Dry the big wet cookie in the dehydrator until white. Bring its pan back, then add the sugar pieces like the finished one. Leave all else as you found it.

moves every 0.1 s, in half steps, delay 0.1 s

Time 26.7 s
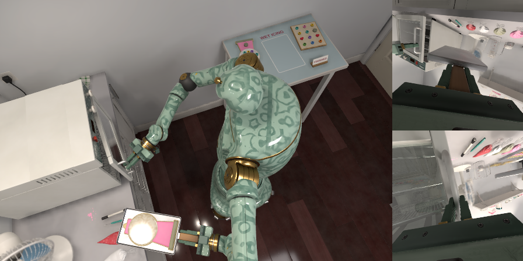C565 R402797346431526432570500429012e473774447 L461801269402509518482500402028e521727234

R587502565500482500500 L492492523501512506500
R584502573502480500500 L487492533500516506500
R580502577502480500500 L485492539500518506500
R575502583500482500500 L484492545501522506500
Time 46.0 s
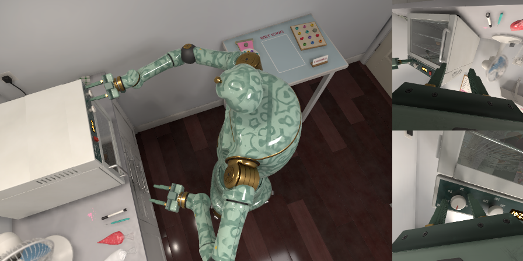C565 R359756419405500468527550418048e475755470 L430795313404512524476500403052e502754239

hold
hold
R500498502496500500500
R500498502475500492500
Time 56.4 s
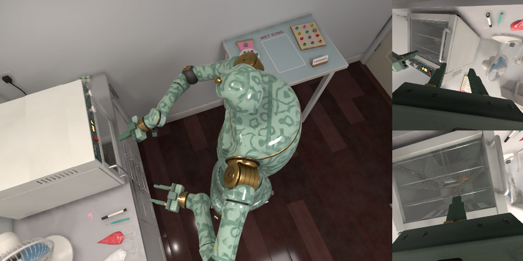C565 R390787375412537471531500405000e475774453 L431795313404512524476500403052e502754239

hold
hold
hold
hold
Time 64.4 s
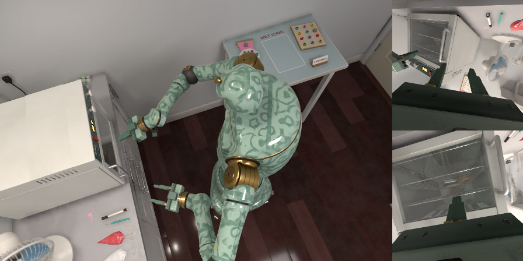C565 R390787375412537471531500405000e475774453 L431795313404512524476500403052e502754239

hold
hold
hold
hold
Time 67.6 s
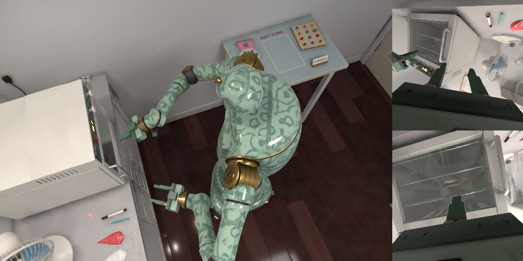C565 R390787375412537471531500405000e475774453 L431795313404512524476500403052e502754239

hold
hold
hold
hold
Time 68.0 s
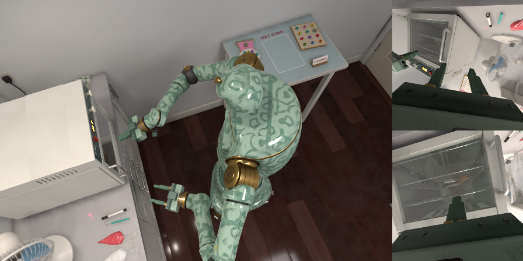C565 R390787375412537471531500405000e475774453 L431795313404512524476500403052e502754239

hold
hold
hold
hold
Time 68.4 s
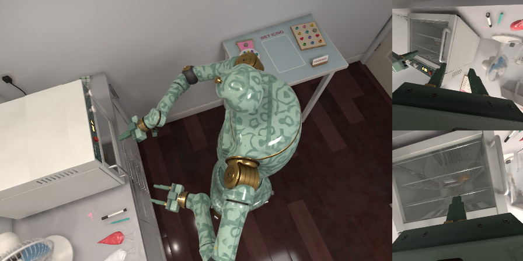C565 R390787375412537471531500405000e475774453 L431795313404512524476500403052e502754239

hold
hold
hold
hold
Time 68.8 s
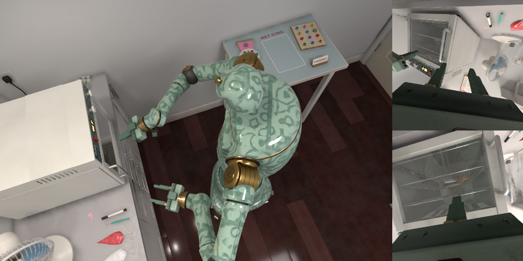C565 R390787375412537471531500405000e475774453 L431795313404512524476500403052e502754239

hold
hold
hold
hold
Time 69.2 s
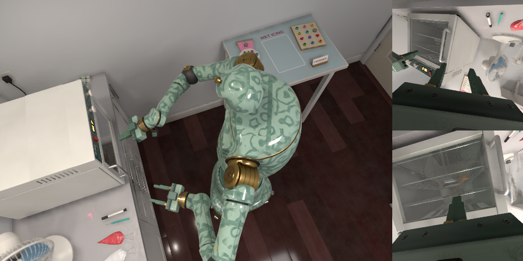C565 R390787375412537471531500405000e475774453 L431795313404512524476500403052e502754239

hold
hold
hold
hold
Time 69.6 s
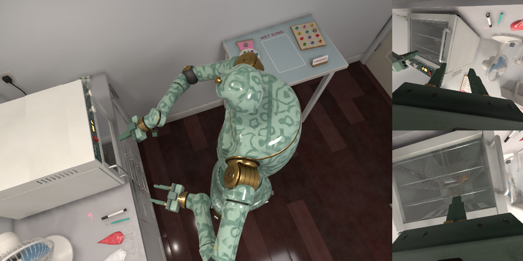C565 R390787375412537471531500405000e475774453 L431795313404512524476500403052e502754239

hold
hold
hold
hold
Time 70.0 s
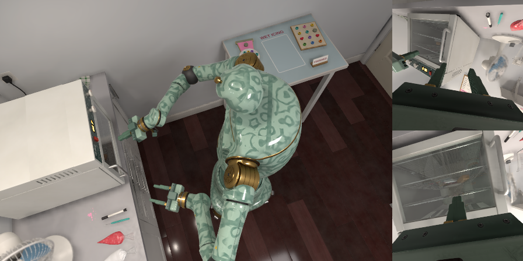C565 R390787375412537471531500405000e475774453 L431795313404512524476500403052e502754239

hold
hold
hold
hold
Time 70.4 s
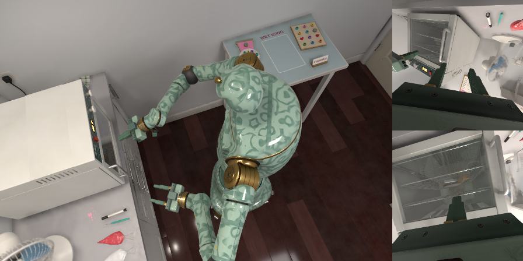C565 R390787375412537471531500405000e475774453 L431795313404512524476500403052e502754239

hold
hold
hold
hold
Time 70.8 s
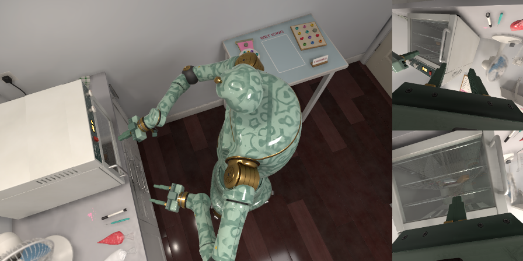C565 R390787375412537471531500405000e475774453 L431795313404512524476500403052e502754239

hold
hold
hold
hold
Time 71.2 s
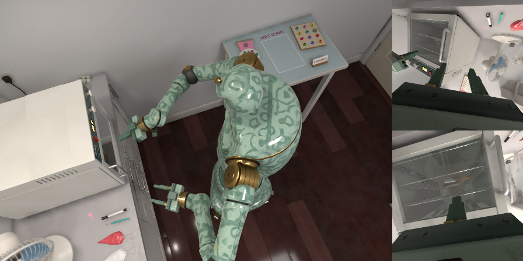C565 R390787375412537471531500405000e475774453 L431795313404512524476500403052e502754239

hold
hold
hold
hold
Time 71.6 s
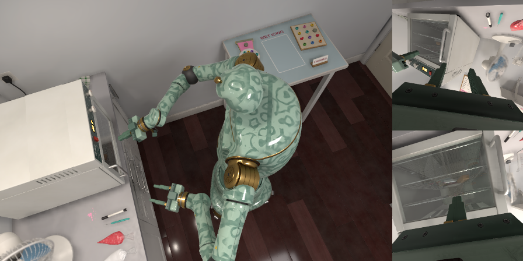C565 R390787375412537471531500405000e475774453 L431795313404512524476500403052e502754239

hold
hold
hold
hold
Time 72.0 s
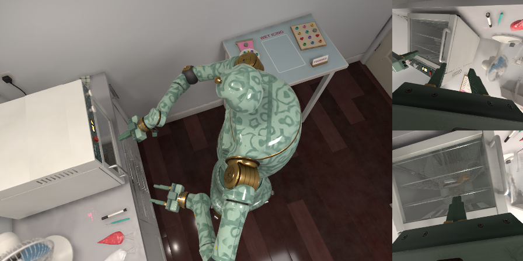C565 R390787375412537471531500405000e475774453 L431795313404512524476500403052e502754239

hold
hold
hold
hold
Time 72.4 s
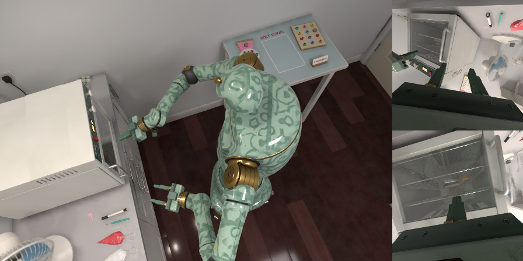C565 R390787375412537471531500405000e475774453 L431795313404512524476500403052e502754239

hold
hold
hold
hold
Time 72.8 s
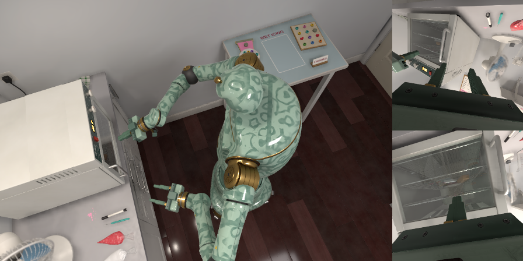C565 R390787375412537471531500405000e475774453 L431795313404512524476500403052e502754239

hold
hold
hold
hold
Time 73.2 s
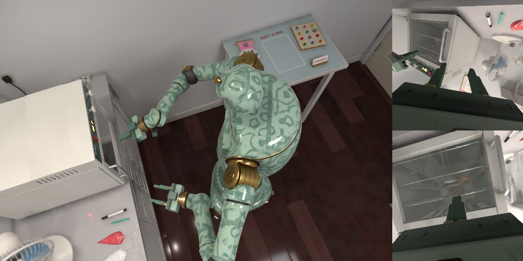C565 R390787375412537471531500405000e475774453 L431795313404512524476500403052e502754239

hold
hold
hold
hold
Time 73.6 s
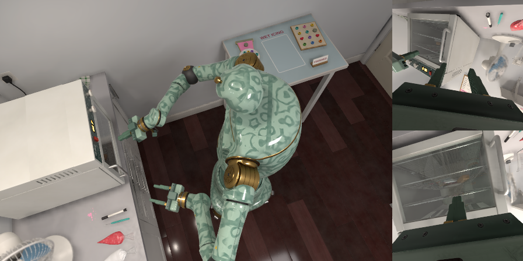C565 R390787375412537471531500405000e475774453 L431795313404512524476500403052e502754239

hold
hold
hold
hold
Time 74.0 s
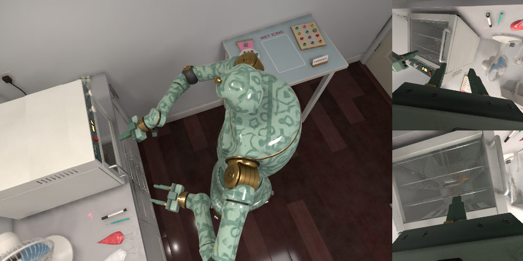C565 R390787375412537471531500405000e475774453 L431795313404512524476500403052e502754239

hold
hold
hold
hold
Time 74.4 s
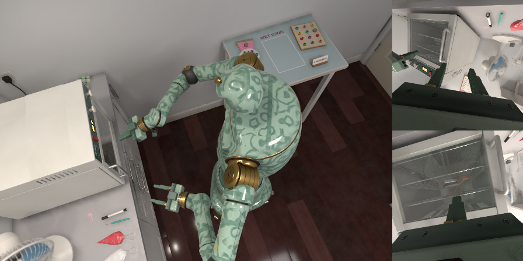C565 R390787375412537471531500405000e475774453 L431795313404512524476500403052e502754239

hold
hold
hold
hold
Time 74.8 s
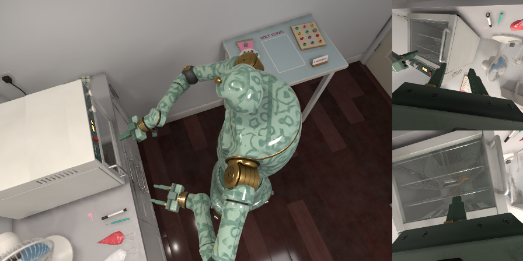C565 R390787375412537471531500405000e475774453 L431795313404512524476500403052e502754239

hold
hold
hold
hold
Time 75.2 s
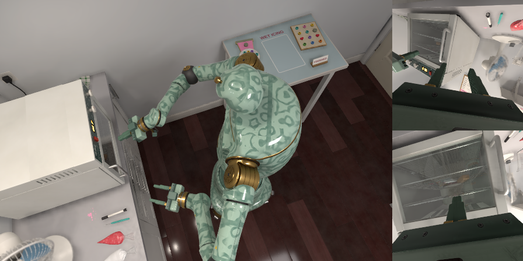C565 R390787375412537471531500405000e475774453 L431795313404512524476500403052e502754239

hold
hold
hold
hold
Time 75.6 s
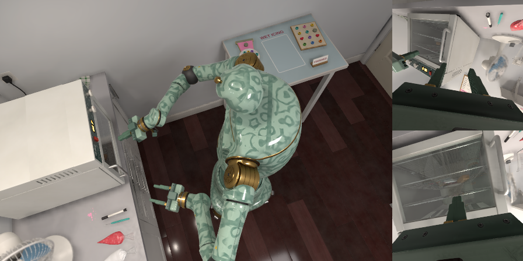C565 R390787375412537471531500405000e475774453 L431795313404512524476500403052e502754239

hold
hold
hold
hold
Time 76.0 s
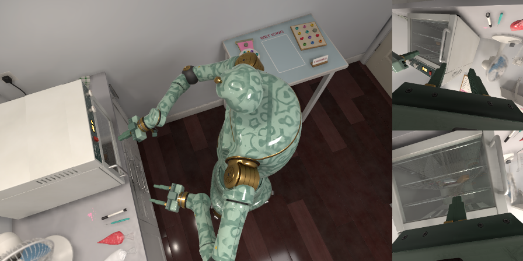C565 R390787375412537471531500405000e475774453 L431795313404512524476500403052e502754239

hold
hold
hold
hold
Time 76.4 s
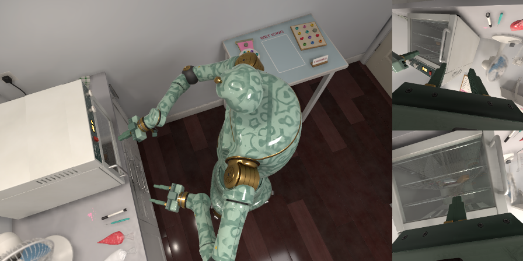C565 R390787375412537471531500405000e475774453 L431795313404512524476500403052e502754239

hold
hold
hold
hold
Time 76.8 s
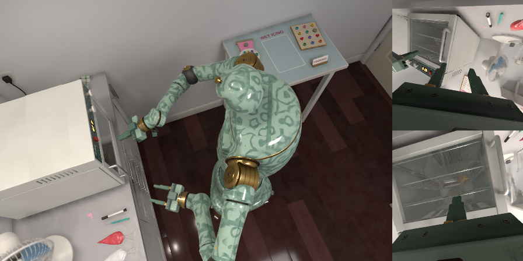C565 R390787375412537471531500405000e475774453 L431795313404512524476500403052e502754239

hold
hold
hold
hold
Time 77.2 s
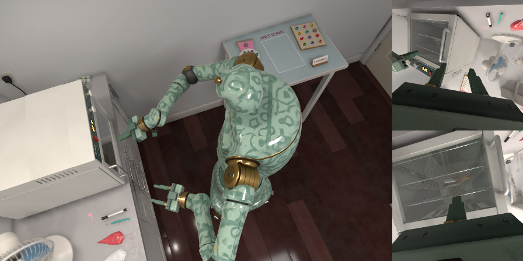C565 R390787375412537471531500405000e475774453 L431795313404512524476500403052e502754239

hold
hold
hold
hold
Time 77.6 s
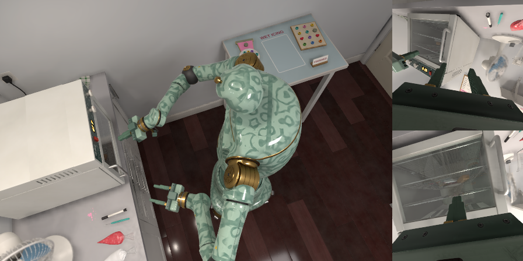C565 R390787375412537471531500405000e475774453 L431795313404512524476500403052e502754239

hold
hold
hold
hold
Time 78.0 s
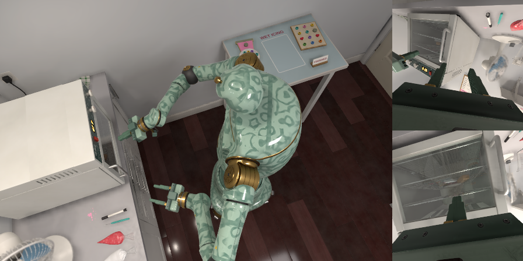C565 R390787375412537471531500405000e475774453 L431795313404512524476500403052e502754239

hold
hold
hold
hold
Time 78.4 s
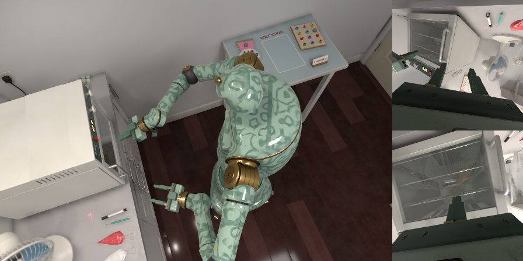C565 R390787375412537471531500405000e475774453 L431795313404512524476500403052e502754239

hold
hold
hold
hold
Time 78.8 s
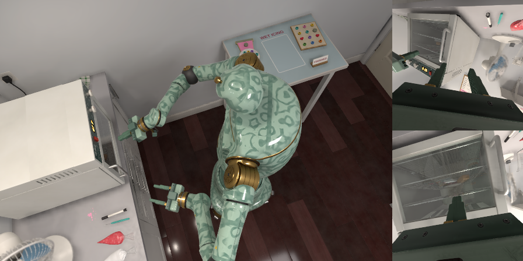C565 R390787375412537471531500405000e475774453 L431795313404512524476500403052e502754239

hold
hold
hold
hold
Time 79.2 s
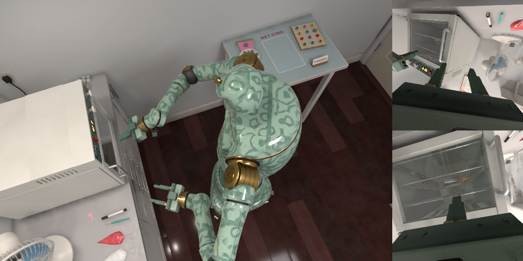C565 R390787375412537471531500405000e475774453 L431795313404512524476500403052e502754239

hold
hold
hold
hold
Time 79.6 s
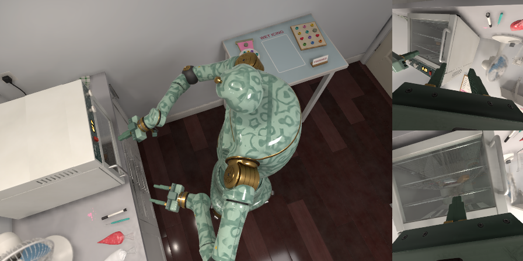C565 R390787375412537471531500405000e475774453 L431795313404512524476500403052e502754239

hold
hold
hold
hold
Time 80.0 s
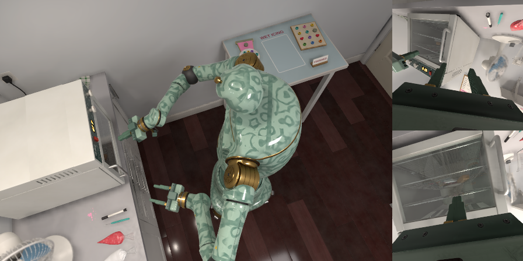C565 R390787375412537471531500405000e475774453 L431795313404512524476500403052e502754239

hold
hold
hold
hold
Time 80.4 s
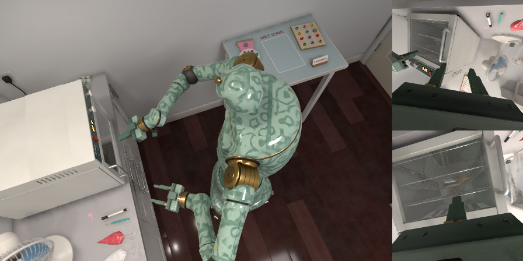C565 R390787375412537471531500405000e475774453 L431795313404512524476500403052e502754239

hold
hold
hold
hold
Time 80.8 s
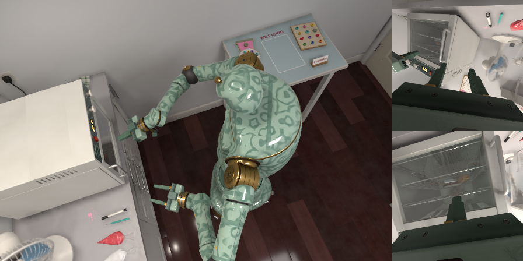C565 R390787375412537471531500405000e475774453 L431795313404512524476500403052e502754239

hold
hold
hold
hold
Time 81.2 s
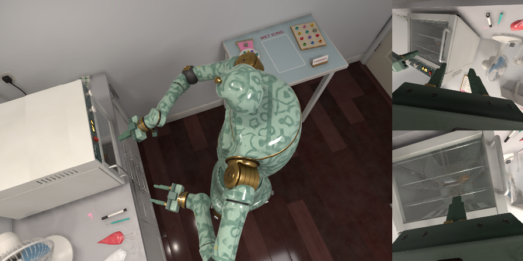C565 R390787375412537471531500405000e475774453 L431795313404512524476500403052e502754239

hold
hold
hold
hold
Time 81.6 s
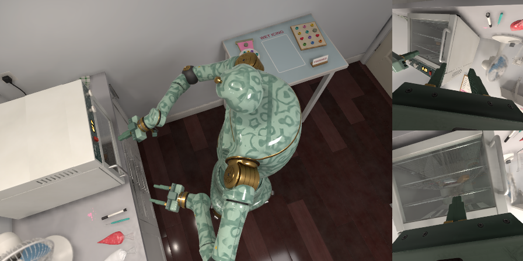C565 R390787375412537471531500405000e475774453 L431795313404512524476500403052e502754239

hold
hold
hold
hold
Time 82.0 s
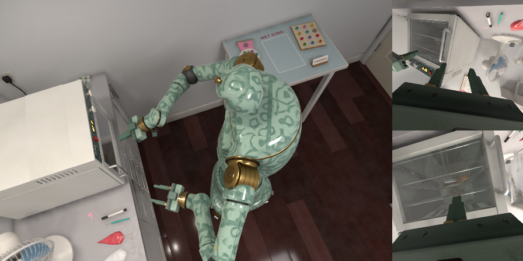C565 R390787375412537471531500405000e475774453 L431795313404512524476500403052e502754239

hold
hold
hold
hold
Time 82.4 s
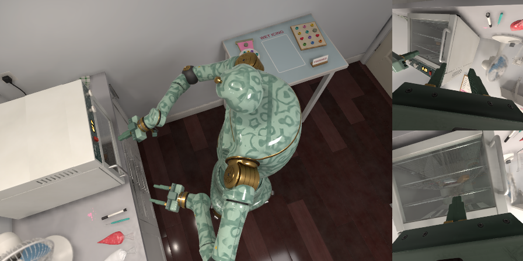C565 R390787375412537471531500405000e475774453 L431795313404512524476500403052e502754239

hold
hold
hold
hold
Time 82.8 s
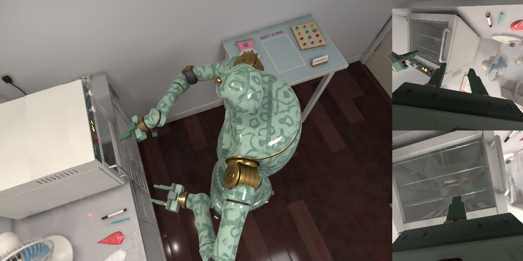C565 R390787375412537471531500405000e475774453 L431795313404512524476500403052e502754239

hold
hold
hold
hold
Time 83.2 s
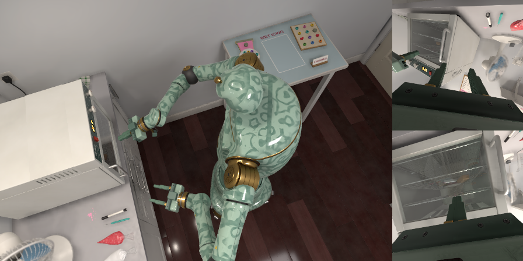C565 R390787375412537471531500405000e475774453 L431795313404512524476500403052e502754239

hold
hold
hold
hold
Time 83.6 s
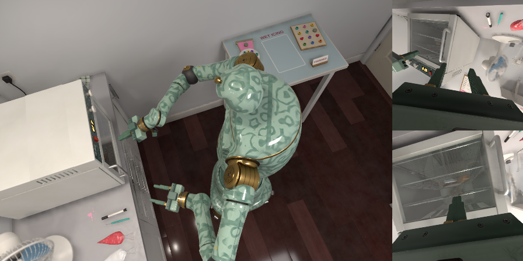C565 R390787375412537471531500405000e475774453 L431795313404512524476500403052e502754239

hold
hold
hold
hold
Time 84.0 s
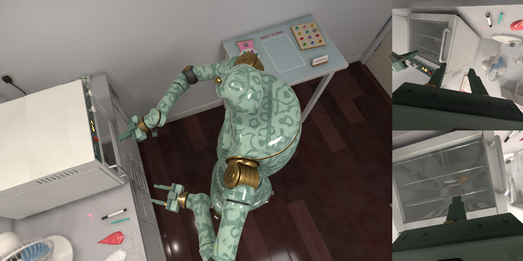C565 R390787375412537471531500405000e475774453 L431795313404512524476500403052e502754239

hold
hold
hold
hold
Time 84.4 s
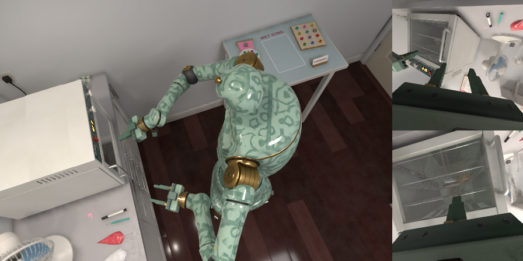C565 R390787375412537471531500405000e475774453 L431795313404512524476500403052e502754239

hold
hold
hold
hold
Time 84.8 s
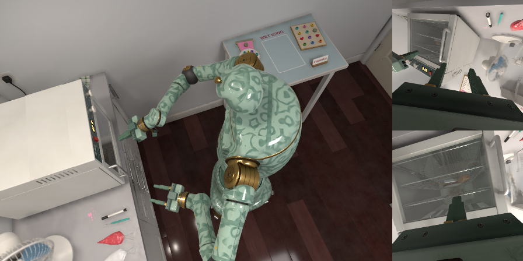C565 R390787375412537471531500405000e475774453 L431795313404512524476500403052e502754239

hold
hold
hold
hold
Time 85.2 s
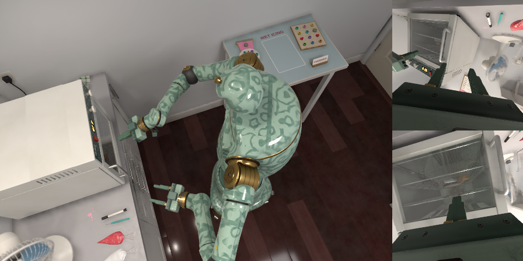C565 R390787375412537471531500405000e475774453 L431795313404512524476500403052e502754239

hold
hold
hold
hold
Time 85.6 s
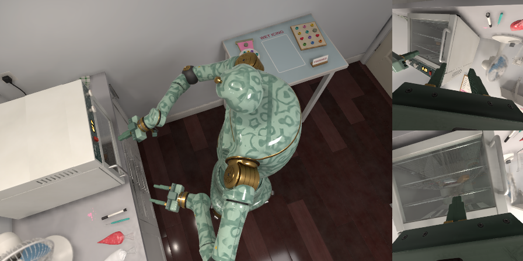C565 R390787375412537471531500405000e475774453 L431795313404512524476500403052e502754239

hold
hold
hold
hold
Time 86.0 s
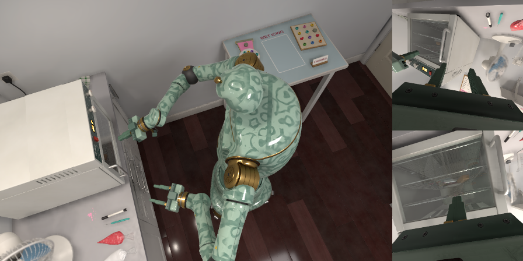C565 R390787375412537471531500405000e475774453 L431795313404512524476500403052e502754239

hold
hold
hold
hold
